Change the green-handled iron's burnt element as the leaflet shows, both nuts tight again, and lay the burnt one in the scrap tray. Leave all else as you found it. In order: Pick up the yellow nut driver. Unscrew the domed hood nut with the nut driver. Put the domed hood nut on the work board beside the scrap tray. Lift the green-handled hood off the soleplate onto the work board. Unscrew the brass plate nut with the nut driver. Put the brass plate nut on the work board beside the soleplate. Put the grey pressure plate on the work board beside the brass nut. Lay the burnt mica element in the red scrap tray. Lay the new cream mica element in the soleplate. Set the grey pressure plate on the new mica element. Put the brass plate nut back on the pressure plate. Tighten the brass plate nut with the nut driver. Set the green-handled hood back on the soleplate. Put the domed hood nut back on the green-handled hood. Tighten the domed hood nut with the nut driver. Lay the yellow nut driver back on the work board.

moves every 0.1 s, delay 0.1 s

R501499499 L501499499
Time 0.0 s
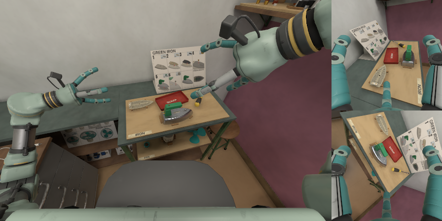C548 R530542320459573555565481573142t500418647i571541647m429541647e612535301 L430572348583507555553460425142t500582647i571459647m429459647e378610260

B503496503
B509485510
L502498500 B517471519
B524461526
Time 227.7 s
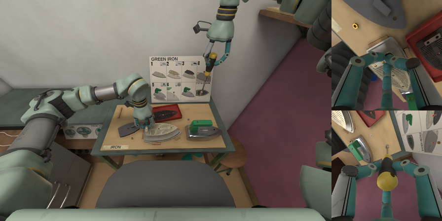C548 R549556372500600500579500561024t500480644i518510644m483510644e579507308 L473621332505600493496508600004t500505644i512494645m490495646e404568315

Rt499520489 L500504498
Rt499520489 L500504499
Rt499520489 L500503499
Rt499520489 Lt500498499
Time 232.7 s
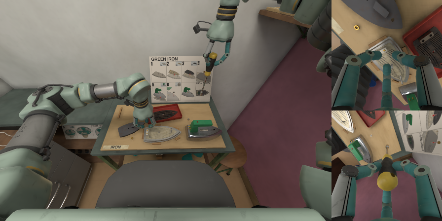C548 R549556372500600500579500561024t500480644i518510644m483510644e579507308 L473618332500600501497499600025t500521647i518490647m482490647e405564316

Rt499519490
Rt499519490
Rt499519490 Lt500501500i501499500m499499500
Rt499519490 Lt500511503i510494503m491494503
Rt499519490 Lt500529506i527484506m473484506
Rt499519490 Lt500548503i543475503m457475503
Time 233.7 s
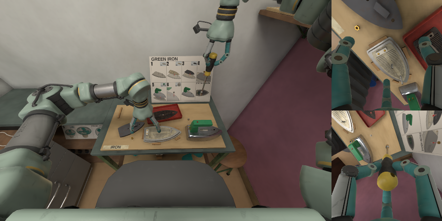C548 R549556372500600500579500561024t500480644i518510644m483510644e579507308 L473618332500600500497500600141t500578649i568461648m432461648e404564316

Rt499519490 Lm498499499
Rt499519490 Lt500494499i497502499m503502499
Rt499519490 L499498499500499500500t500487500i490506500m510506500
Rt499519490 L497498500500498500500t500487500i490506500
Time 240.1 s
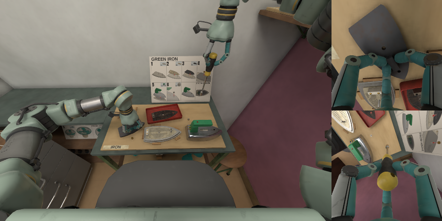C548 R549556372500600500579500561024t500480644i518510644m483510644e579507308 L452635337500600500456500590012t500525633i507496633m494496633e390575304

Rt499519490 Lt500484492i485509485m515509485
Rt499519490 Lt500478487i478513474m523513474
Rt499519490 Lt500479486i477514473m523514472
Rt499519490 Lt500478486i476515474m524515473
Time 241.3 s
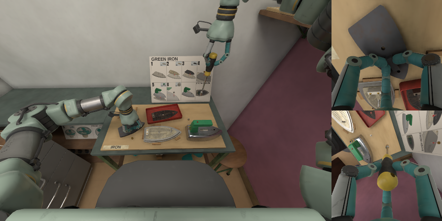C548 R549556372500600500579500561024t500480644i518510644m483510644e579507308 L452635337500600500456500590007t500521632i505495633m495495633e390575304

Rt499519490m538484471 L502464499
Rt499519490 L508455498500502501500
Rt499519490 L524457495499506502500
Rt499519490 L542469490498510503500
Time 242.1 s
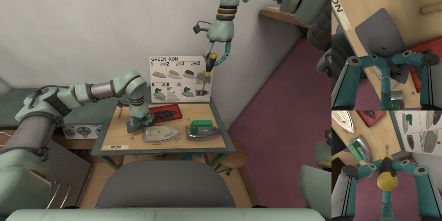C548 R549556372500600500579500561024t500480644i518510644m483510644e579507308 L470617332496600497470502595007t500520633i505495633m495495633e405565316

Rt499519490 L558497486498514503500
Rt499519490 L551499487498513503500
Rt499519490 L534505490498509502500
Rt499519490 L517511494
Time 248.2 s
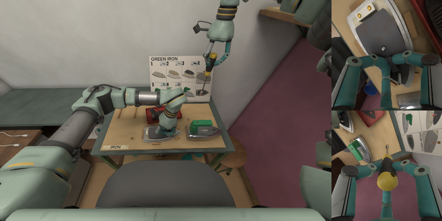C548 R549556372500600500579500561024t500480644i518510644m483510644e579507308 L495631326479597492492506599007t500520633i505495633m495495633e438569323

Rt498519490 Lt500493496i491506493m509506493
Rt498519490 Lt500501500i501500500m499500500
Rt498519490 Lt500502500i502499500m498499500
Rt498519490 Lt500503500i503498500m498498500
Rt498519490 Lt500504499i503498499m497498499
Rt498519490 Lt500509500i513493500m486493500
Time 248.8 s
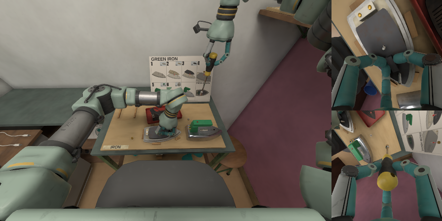C548 R549556372500600500579500561024t500480644i518510644m483510644e579507308 L496631326479597492492506599012t500523633i507494633m493494634e438569324

Rt498519490 Li513494500m484492499
Rt498519490 Lt500504501m486494500
Rt498519490 Lt500502500
Rt498519490 Lt500498500m497500501
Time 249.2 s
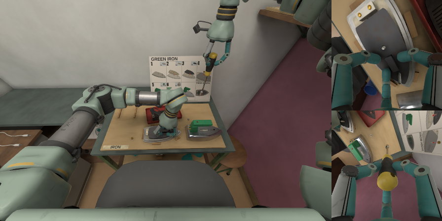C548 R549556372500600500579500561024t500480644i518510644m483510644e579507308 L496631326479597492492506600035t500530633i519488633m480488632e438569324

Rt498519490 Lm499500501
Rt498519490
Rt498519490 Lm500500501
Rt498519490 L499498499t500498500i499501499
Rt498519490 L499490499t500495498i496503497m503502499
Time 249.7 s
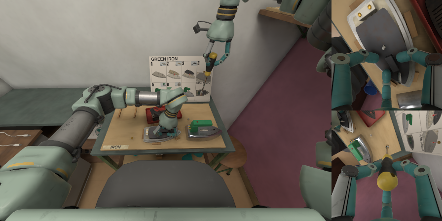C548 R549556372500600500579500561024t500480644i518510644m483510644e578507308 L496631326479598492492506600036t500529633i521487633m479487631e438569324

Rt498519490 L498480499t500492497i491505495m507505497
Rt498519490 L490469498500503498500t500487494i484509490m515509491
Rt498519490 L478465496500508497500t500483491i479512484m521512484
Rt498519490 L462473493501514494500t500500503i504498505m497498504
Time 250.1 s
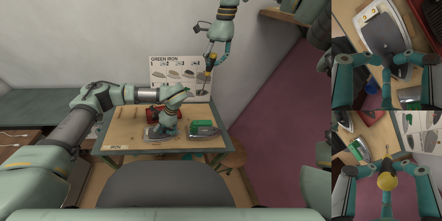C548 R549556372500600500579500561024t500480644i518510644m483510644e578507308 L495625326480598492493507600018t500520629i513492628m486492629e437565324

Rt498519490 L450486491501519493500
Rt498519490 L442496491501521492500
Rt498519490 L440498491500522491500
Rt498519490 L440499490500522491500
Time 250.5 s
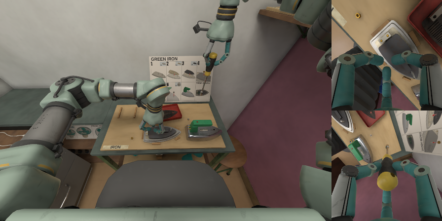C548 R549556372500600500579500561024t500480644i518510644m483510644e579507308 L479619324487599497515505599020t500519632i515492632m485491632e416560321

Rt498519490 L442500490500522492500i501499500
Rt498519490 L452508491501519493500
Rt498519490 L463516494501514495500
Rt498519490 L479521496500508497500e477517480
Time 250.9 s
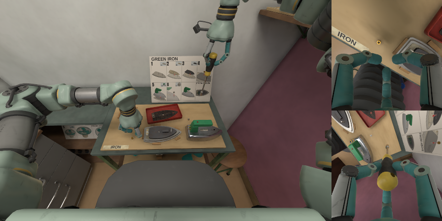C548 R549556372500600500579500561024t500480644i518510644m483510644e579507308 L458620322498600500542501591024t500520632i517490633m483490632e391559308

Rt498519490 L491520498
Rt498519490 L499514499
Rt498519490
Rt498519490
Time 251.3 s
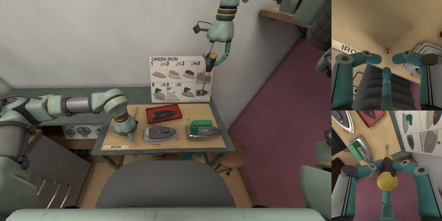C548 R549556372500600500579500561024t500480644i518510644m483510644e579507308 L453627321500600500548500588024t500520632i517490633m483490632e385565303

Rt498519490
Rt498519490
Rt498519490
Rt498519490
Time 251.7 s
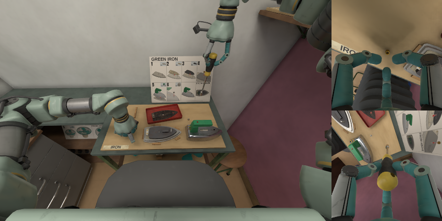C548 R549556372500600500579500561024t500480644i518510644m483510644e579507308 L453628321500600500548500588024t500520632i517490633m483490632e385565303

Rt498519490 L501499499
Rt498519490 L502499499
Rt498519490
Rt498519490
Rt498519490
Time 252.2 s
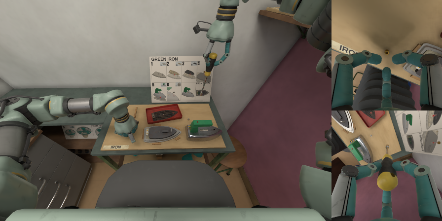C548 R549556372500600500579500561024t500480644i518510644m483510644e579507308 L453628321500600500548500588024t500520632i517490633m483490632e385565303

Rt498519490
Rt498519490
Rt498519490 L500502500
Rt498519490 L499508501
Rt498519490 L499514501
Rt498519490 L499517501
Rt498519490 L500517500
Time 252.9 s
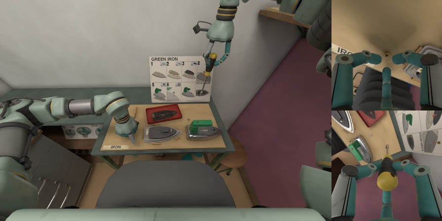C548 R549556372500600500579500561024t500480644i518510644m483510644e579507308 L453631321500600500548500588024t500520632i517490633m483490632e385567303

Rt498519490 L500515499
Rt498519490 L501511499501501500500
Rt498519490
Rt498519490
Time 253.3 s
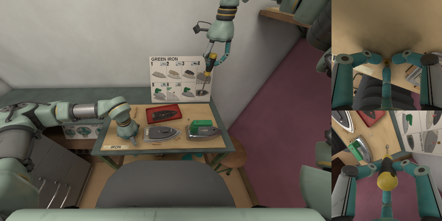C548 R549556372500600500579500561024t500480644i518510644m483510644e579507308 L453637322500600500548500588024t500520632i517490633m483490632e386570302

Rt498519490 L500499499
Rt498519490 Lt500495500i496502500m504503500
Rt498519490
Rt498519490 Lt500495500i496502500
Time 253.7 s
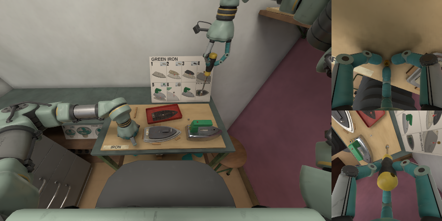C548 R549556372500600500579500561024t500480644i518510644m483510644e579507308 L453637322500600500549500587020t500517632i515491632m485491632e386571302

Rt498519490 Lt500496500i496503500m504502500
Rt498519490 Lt500496500i496503500m504502500
Rt498519490 Lt500496500i496502500m504502500
Rt498519490 Lt500496500i496502500m504502500
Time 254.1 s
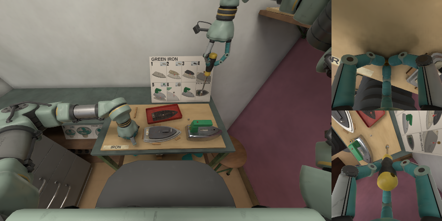C548 R549556372500600500579500561024t500480644i518510644m483510644e579507308 L453637322500600500549500587009t500512632i511494632m489494632e386570302

Rt498519490 Lt500500499i499501499m501501499
Rt498519490 Lt500499498i496502497m503502497
Rt498518490 Lt500498497m504502496
Rt498518490 Lt500497498i496502497
Rt498519490 Lm504502498
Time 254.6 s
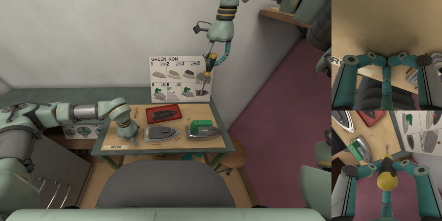C548 R549556372500600500579500561024t500480644i518510644m483510644e579507308 L453637322500600500549500587007t500511632i509495632m490495632e386571302

Rt498519490
Rt498518490
Rt498518490
Rt498518490
Rt498518490 L500496499
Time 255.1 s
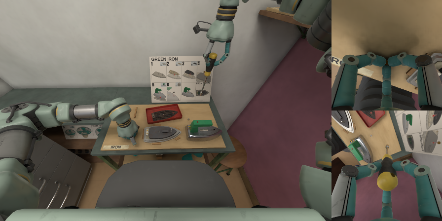C548 R549556372500600500579500561024t500480644i518510644m483510644e579507308 L453637322500600500549500587006t500511632i509495632m490495632e386571302

Rt498518490 L500491499
Rt498518490 L501483499499500500500
Rt498518490 L501475499
Rt498518491 L509470500
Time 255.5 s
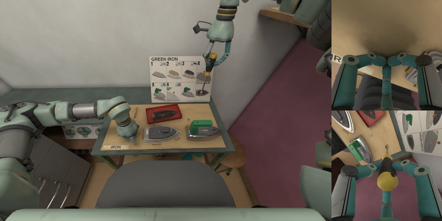C548 R549556372500600500579500561024t500480644i518510644m483510644e579507308 L453635322500600500549500587006t500511632i509495632m490495632e385569303

Rt498518491 L526470503500499501500
Rt498518491 L544476506500498501500
Rt498518490 L558485508500497500500
Rt498519490 L563492508500497500500
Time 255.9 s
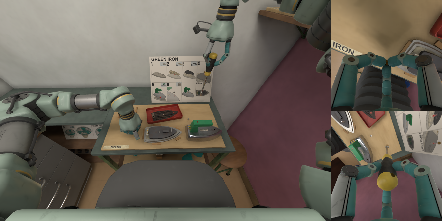C548 R549556372500600500579500561024t500480644i518510644m483510644e579507308 L461625323500600500548501588006t500511632i509495632m490495632e393564309

Rt498518490 L562495507500497500500
Rt498518490 L554496506
Rt498518490 L541496505501498500500
Rt498518491 L526497503
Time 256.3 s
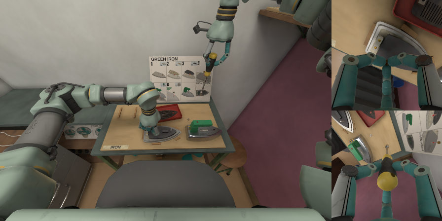C548 R549556372500600500579500561024t500480644i518510644m483510644e579507308 L483623326499600499545501589006t500511632i509495632m490495632e413564319

Rt498518491 L512498501
Rt498518491
Rt498518491 L499499499500500499500
Rt498518491
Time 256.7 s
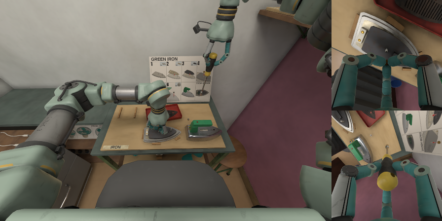C548 R549556372500600500579500561024t500480644i518510644m483510644e579507308 L490622327499600500544501590006t500511632i509495632m490495632e420564322

Rt498518491
Rt498518490
Rt498518490
Rt498518491
Rt498518491 L499499498
Rt498518491
Rt498518491
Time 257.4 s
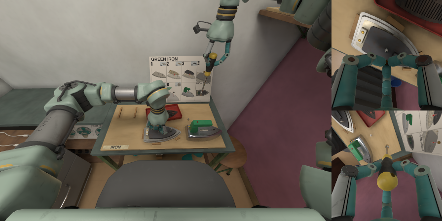C548 R549556372500600500579500561024t500480644i518510644m483510644e579507308 L490622327500600500544500590006t500511632i509495632m490495632e420564321

Rt498518491
Rt498518491
Rt498518491 L499499499t500498500i497503498
Rt498518491 L498505501
Rt498518491 L497511503
Rt498518491 L497516503
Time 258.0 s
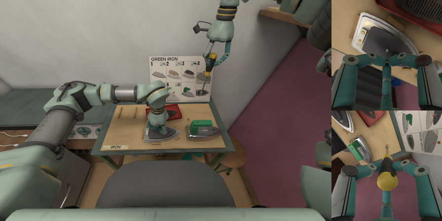C548 R549556372500600500579500561024t500480644i518510644m483510644e579507308 L489623327500600500544500590006t500511633i510495632m491495632e420564321

Rt498518491 L498516501
Rt498518491 L499510499501499500500
Rt498518491 L499504499
Rt498518491
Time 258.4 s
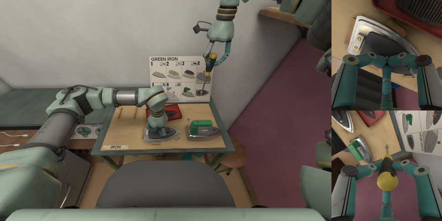C548 R549556372500600500579500561024t500480644i518510644m483510644e579507308 L489629328500600500543500590006t500512633i510496632m491495632e419568321

Rt498518491 Lt500497498i496502498m503503498
Rt498518491
Rt498518491
Rt498518491i463487472 L500500499
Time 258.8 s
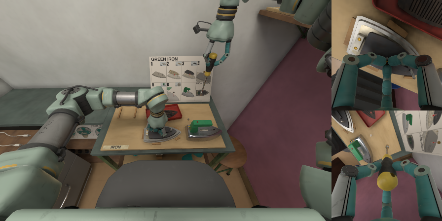C548 R549556372500600500579500561024t500480644i518510644m483510644e579507308 L489629328500600500543500590006t500511633i510496632m490495632e419568321

Rt498518491
Rt498518490 L500501498
Rt498518490 L500501498
Rt498518490 L499502498
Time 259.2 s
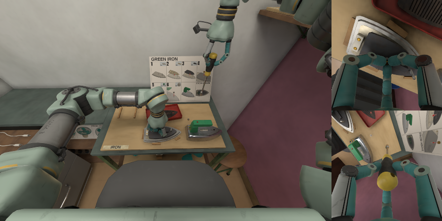C548 R549556372500600500579500561024t500480644i518510644m483510644e579507308 L489630328500600500543500590006t500511633i510496632m490495632e419568320

Rt498518491 L499502499
Rt498518491i463486472m538485471 L499502499
Rt498518491 L500502499
Rt498518491 L499499499
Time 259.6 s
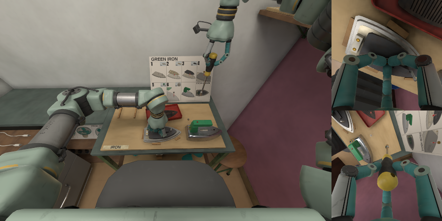C548 R549556372500600500579500561024t500480644i518511644m483510644e579507308 L489630328500600500543500590005t500511632i509496632m490496632e419569320

Rt498518491m538484470
Rt498518491
Rt498518491
Rt498518491
Rt498518491
R497498496500499500500t498518491 Lt500498499i498501499m502501499
R491498492500494500500t498518491 Lt500499500i499500500m501500500
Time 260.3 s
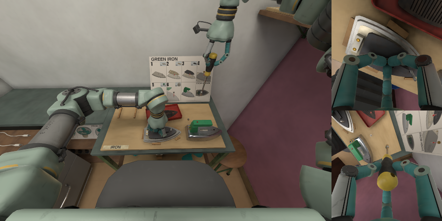C548 R549556372500600500579500561024t500480644i518510644m483510644e579507308 L489630328500600500543500590005t500511632i509496632m490496632e419569320

R482498486500488500500t498518491 L500496499t500501500i501499500m499499500
R471499478500481500500t498518491 L499487499t500503500i502499500m498499500
R462499471500476500500t498518491 L495475500501499499500t500501500i501500500m499500500
R455498466500472500500t498518491 L484466504505495498500t500507500i506496500m494496500
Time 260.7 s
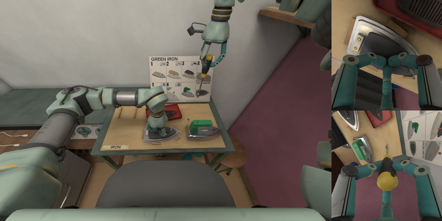C548 R542556367500600500568500574024t500480644i518510644m483510644e579505307 L488628328500600500543500590008t500513632i510495632m489495632e419568320

R451498464500469500500t498518491 L472462509509491497500t500514501i513492501m487492501
R450498463500468500500t498518491 L462462513513488496500t500520503i520488505m481488505
R450499463500468500500t498518491 L456463515515487496500t500517505i517490507m484490507
R450499463500468501500t498518491 L455464516515486496500i511493505m490493505
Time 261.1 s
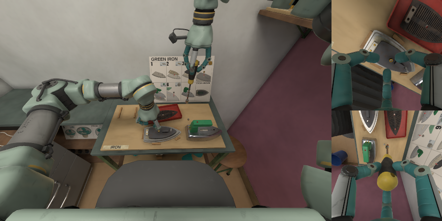C548 R524556354501600500534500594024t500480644i518510644m483510644e576503306 L478615333503599513532487594041t500529634i524486635m475486635e409560318

R451499463500468501500t498518491 L455465516515486496500
R452498464499468501500t498518491 L456465516515486496500m498499500
R454499465499469500500t498518491 L457466515515486496500
R458503468500472500500t498518491 L460467514514487496500
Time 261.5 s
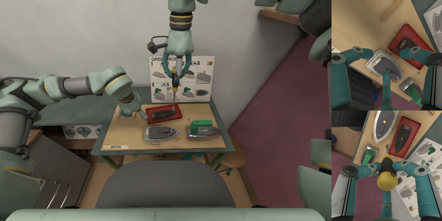C548 R506556341500600500493500600024t500480644i518510644m483510644e569501307 L462602340505594532514467593057t500536638i532482638m468482638e392553310

R465509472500476500500t498518491 L465471512512488497500
R474516479500482501500t498518491 L475478509509491498500t500501501
R484522486499488501500t498518491 L484486506506494499500
R493526493t498518491 L494492503
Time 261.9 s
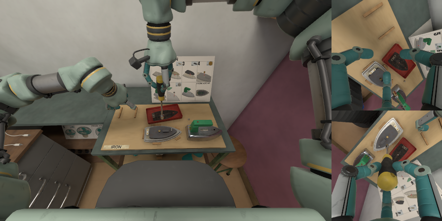C548 R493560332500600501465500594024t500480644i518510644m483510644e561501309 L450592345503589546499454589057t500536638i532482638m468482638e382549301

R498528496500497500500t498518491 L499496501502499500500
R500529497t498518491m538485470
R501529498t498518491
R501526498t498518491
